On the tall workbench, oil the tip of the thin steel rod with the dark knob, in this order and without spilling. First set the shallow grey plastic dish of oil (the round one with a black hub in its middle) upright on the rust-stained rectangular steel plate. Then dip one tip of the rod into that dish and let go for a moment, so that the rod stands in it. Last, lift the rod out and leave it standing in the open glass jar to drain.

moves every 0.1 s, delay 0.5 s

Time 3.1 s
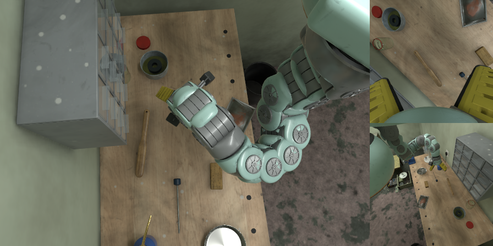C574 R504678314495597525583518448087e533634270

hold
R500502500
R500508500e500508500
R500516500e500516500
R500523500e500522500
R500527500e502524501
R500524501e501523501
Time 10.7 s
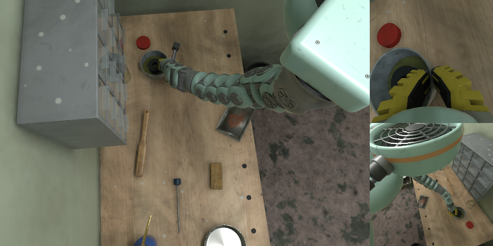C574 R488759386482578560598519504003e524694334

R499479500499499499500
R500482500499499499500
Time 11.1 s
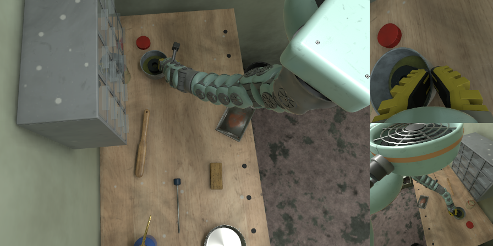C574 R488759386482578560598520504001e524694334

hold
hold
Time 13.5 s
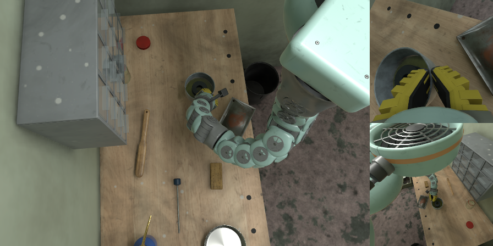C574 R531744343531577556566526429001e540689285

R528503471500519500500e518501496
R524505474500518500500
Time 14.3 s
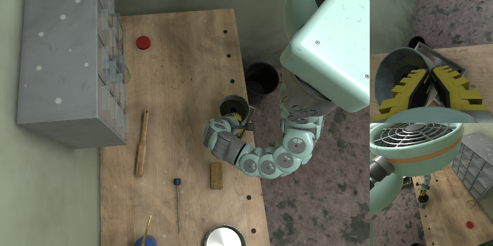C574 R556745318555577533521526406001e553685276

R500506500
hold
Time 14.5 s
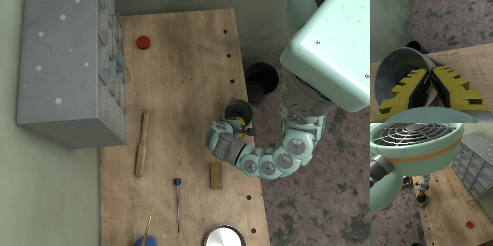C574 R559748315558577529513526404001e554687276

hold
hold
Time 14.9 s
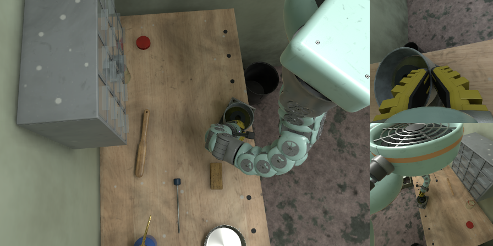C574 R559755314558576527512525404001e553692278

R500503500
R500502500
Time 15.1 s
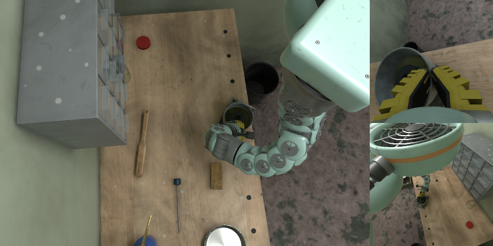C574 R559756314558577527512525404001e553692278

hold
hold
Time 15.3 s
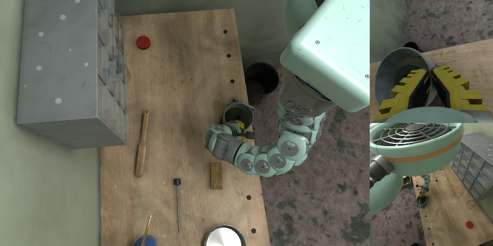C574 R559756314558577527512525404001e553692278

R500500500500500500500
hold
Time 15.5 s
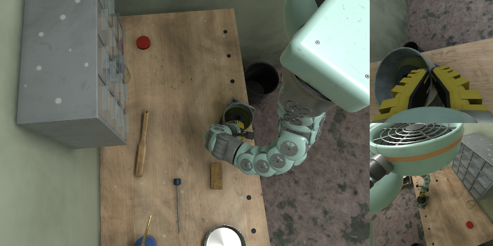C574 R559756314558576528512525404001e553693278

hold
hold
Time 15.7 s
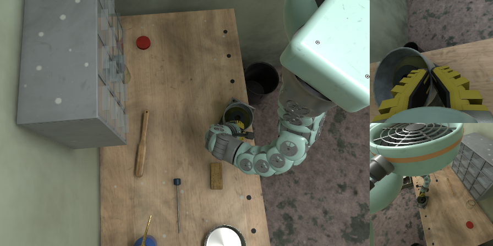C574 R559757315559576528512525404001e553693279

R500500500500500500510
R500500500500500500508
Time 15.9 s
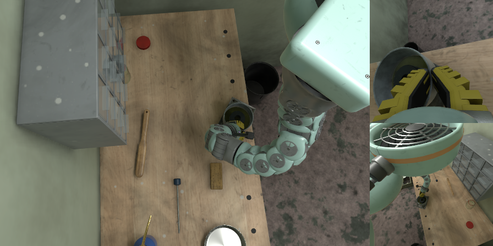C574 R559757315559576528512525404001e553693279

hold
hold
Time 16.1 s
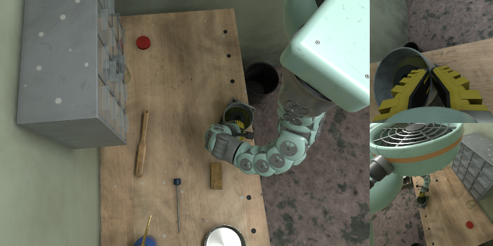C574 R559757315559576527512525404001e553693279

hold
hold
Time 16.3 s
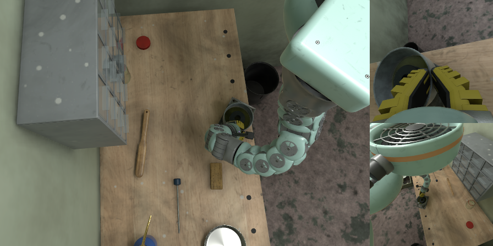C574 R559757315559576527512525404001e553693279

hold
hold
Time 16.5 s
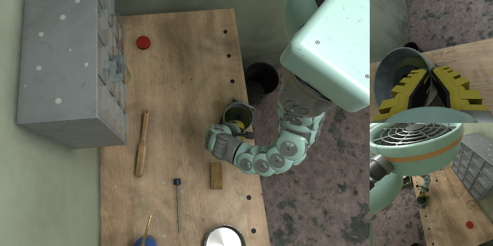C574 R559757315559576527512525404001e553693279

hold
hold
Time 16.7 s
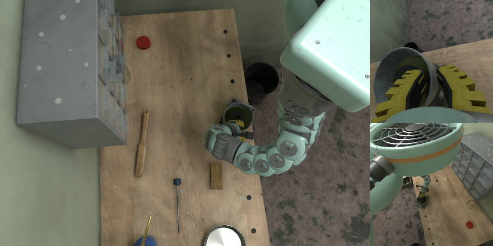C574 R559757315559576527512525404017e553693279

R501501500
hold
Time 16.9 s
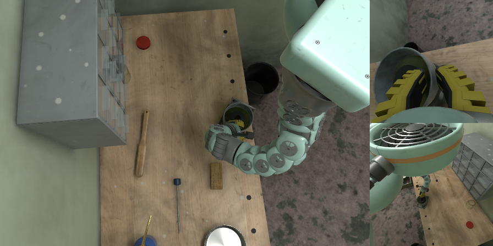C574 R559757315559576527512525404016e553693279

hold
hold
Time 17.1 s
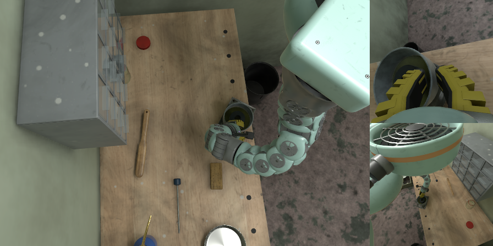C574 R559757315559576527512525404016e553693279

R499490500500500501500
R498479499
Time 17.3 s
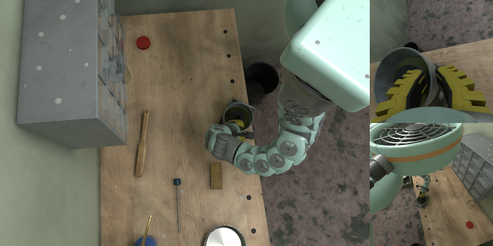C574 R559757315559576527512525404016e553693279

R499473499
R498474498499499500530
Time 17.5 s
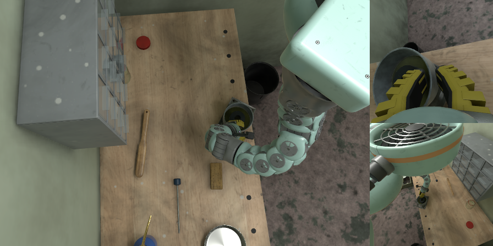C574 R559757315559576527512525404016e553693279

R490482491496496501500
R479494483491491502500e498493496
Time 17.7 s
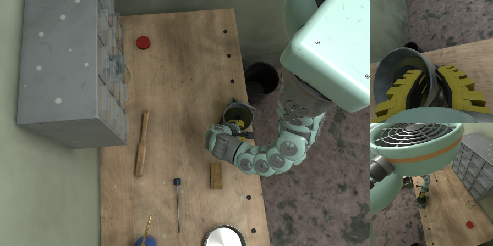C574 R559756315559576527512525404016e554692278

R470505478486486502500e492499498
R465511475481482502500e485500499
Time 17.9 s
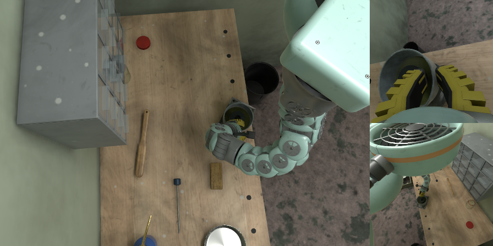C574 R559752315558577527512525404016e554690277

R464512473479482502500e481500500
R465510474478482503500e480500502
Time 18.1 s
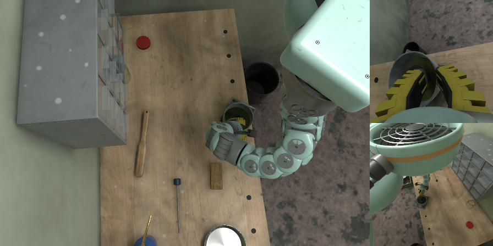C574 R559747314557577527512525404016e554686276

R465507476478484505500e481497503
R467505476479484506500
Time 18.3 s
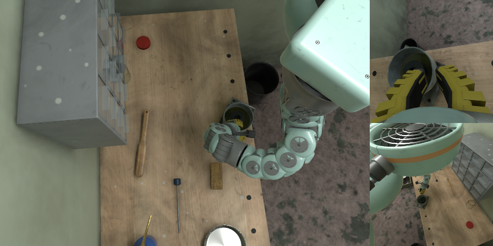C574 R555745311555580526518519403020e554684275

R470503478481485508500
R471502480482485510500
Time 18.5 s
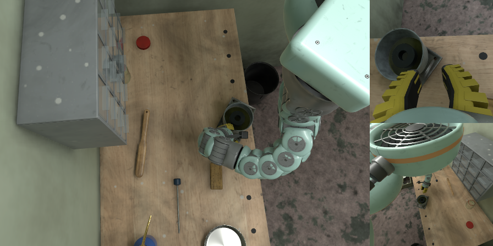C574 R547747306550584522530507405038e551685275

R472501481482485511500e495501505
R473500482483484512500
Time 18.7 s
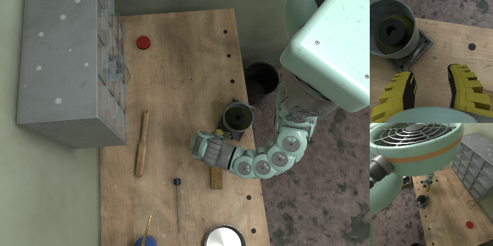C574 R539750300546587515543493410047e546685275

R475499482484484513500
R477498482485484513500
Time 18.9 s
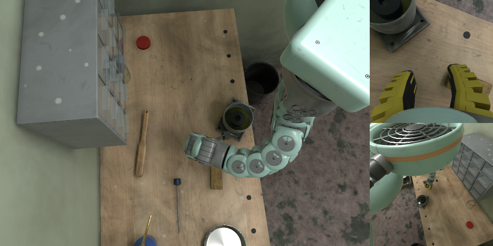C574 R532751295542591506553481418047e543684276

R477498484486484514500
R477498484485484514500
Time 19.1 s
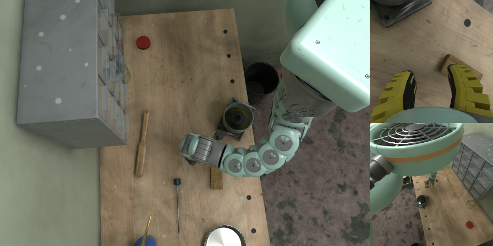C574 R526751290535594498564475427047e541683276

R479498484485483514500
R479498485486482514500
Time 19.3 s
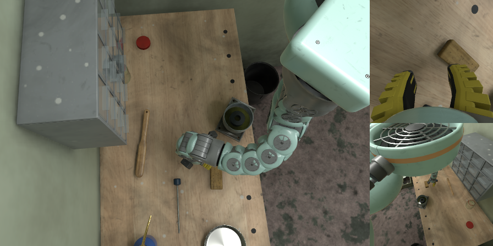C574 R520751286527596490574472439047e540684277

R480499484486482514500
R480501485486482513500
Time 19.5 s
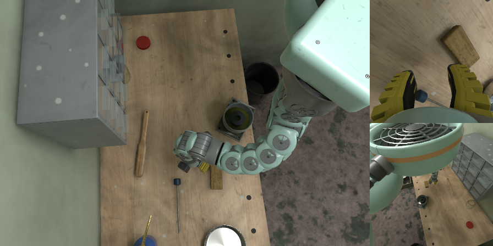C574 R514751281518596480585475454047e538684278

R485505488488484511500
R490507492491488508500
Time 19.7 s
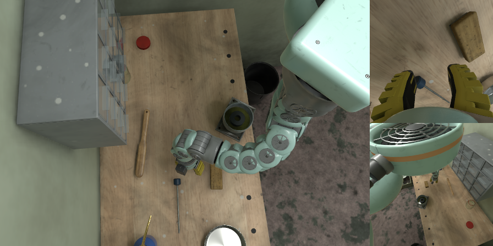C574 R510750279513596474591478464047e538684279

R497506495494493504500
R499502499498498502500
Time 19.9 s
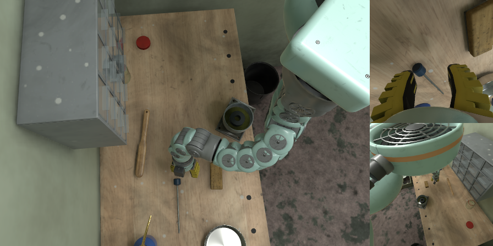C574 R505750276507594465597485479047e537685280

hold
hold
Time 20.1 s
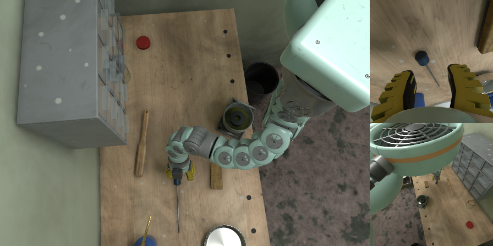C574 R501750272503590457600493493047e535687283

R500511496500501500500
R499520491500502500500
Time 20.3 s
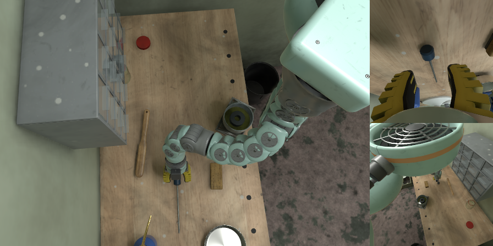C574 R499752270502587451600499503047e533689286

R500523491500502499500
R499520493500502500500
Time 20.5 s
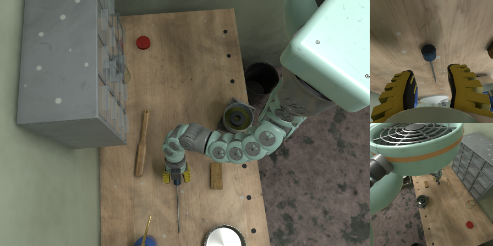C574 R498752270502586449600501505047e533689286

R499517495
R500514496
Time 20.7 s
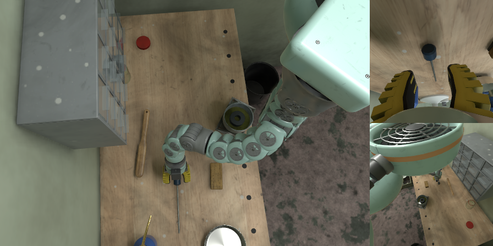C574 R498752270502586449600501505047e533689286

R501513497
R500511498500501500500
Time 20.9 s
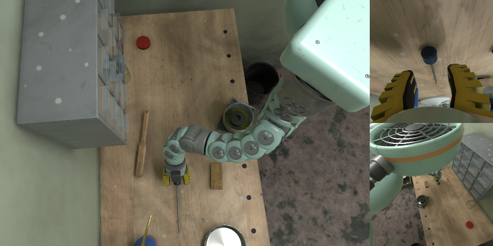C574 R498756267501586449600501504047e532691287

R500507500
hold
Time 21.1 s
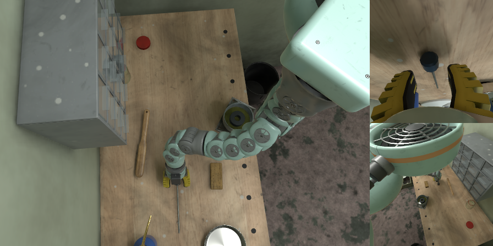C574 R498761266501586449600501503047e531693289

R501503501501500500490
R501503501501500500490
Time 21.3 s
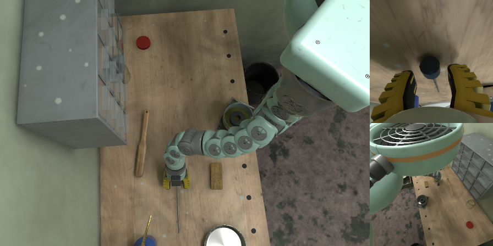C574 R498764264501586449600501503047e531695291

R501503501500500500490
hold
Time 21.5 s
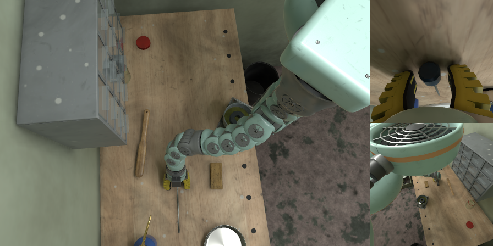C574 R498766264500586449600501502047e529696292

hold
R502504501501500500490
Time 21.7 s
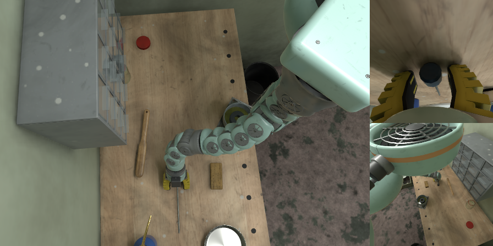C574 R498766264500586449600501502047e530696292

R502504501501500499490
R502504501500500499490
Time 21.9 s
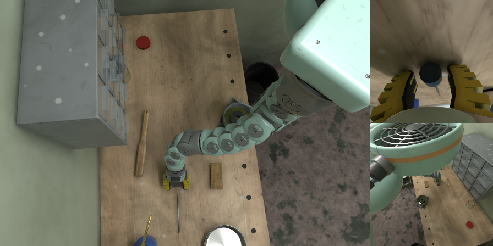C574 R498766264500586449600501502047e530696292

R504504501500500499466
hold
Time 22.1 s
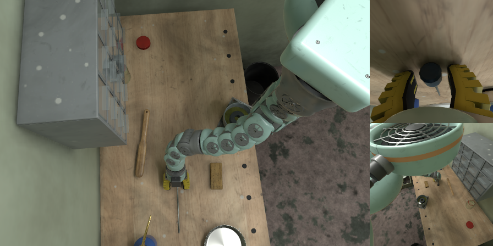C574 R497766264500586449600501502043e530696292

hold
hold
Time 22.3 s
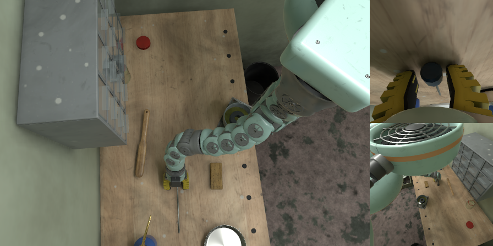C574 R498766264500586449600501502041e530696292

R501501501500500500500
hold
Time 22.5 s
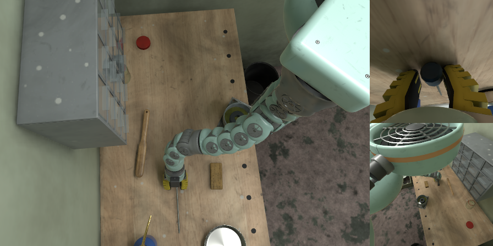C574 R497766264499586449600502502033e529696293

R501501500
hold
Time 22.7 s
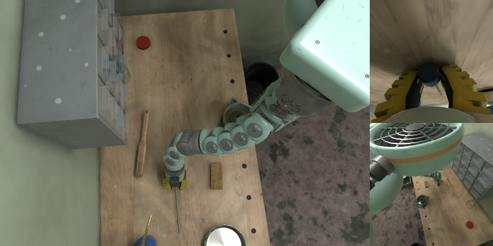C574 R497766264499586449600502501026e529696292

R501501500
hold
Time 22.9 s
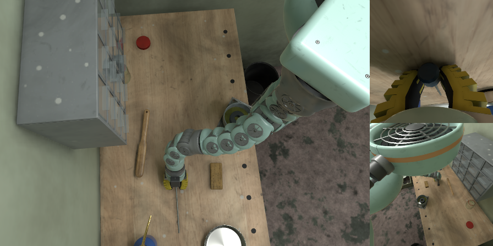C574 R497766264499586449600502501025e529696292

hold
hold
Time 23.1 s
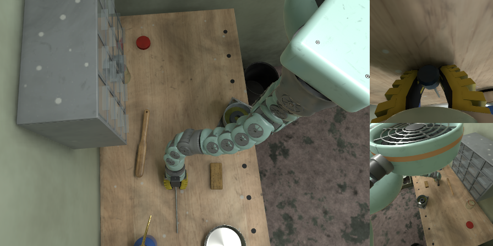C574 R497766264499586449600502501022e529696292

hold
R501494502
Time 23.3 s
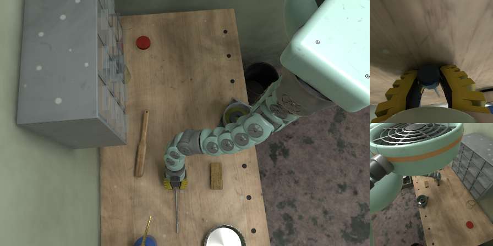C574 R497766264499586449600502501022e529696292

R502486503
R501480504500499500500
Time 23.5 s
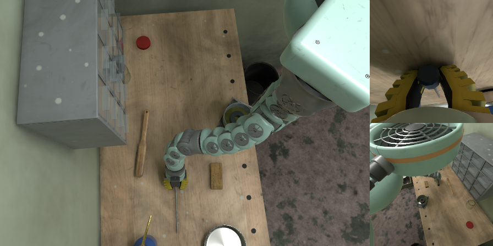C574 R497766264499586449600502501022e529696292

R500479505
R500481504
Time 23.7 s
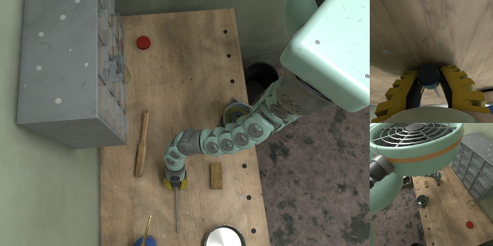C574 R497766264499586449600502501022e529696292

R501485503
R500491502
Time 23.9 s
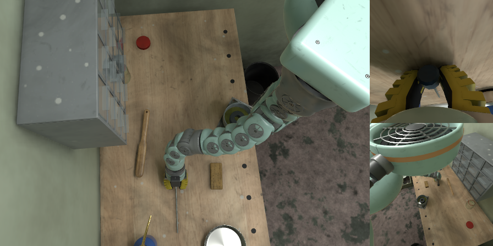C574 R497765264499586449600502501022e530695292

hold
R499500500500500499500
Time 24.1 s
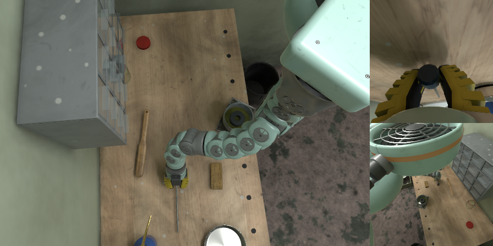C574 R498761265499586449600502502022e532694289

hold
hold
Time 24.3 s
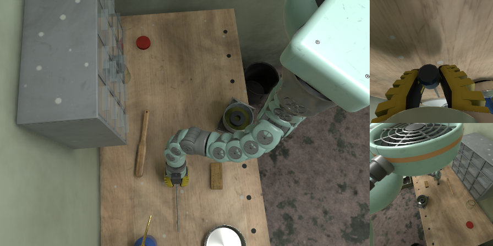C574 R498757267500586449600501502022e533692287

R500492505506499500500
R499483510513499499500
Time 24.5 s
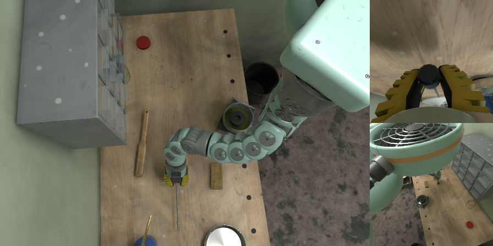C574 R498755267500586449600501502022e534691286

R499477513517499499500
R501476515519498499500
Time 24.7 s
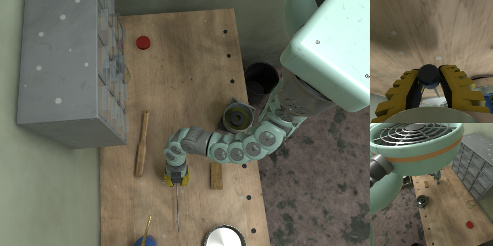C574 R498755267501586449600501502022e533691286

R502477517520498500500e505484483
R503478518520498500500e506486484
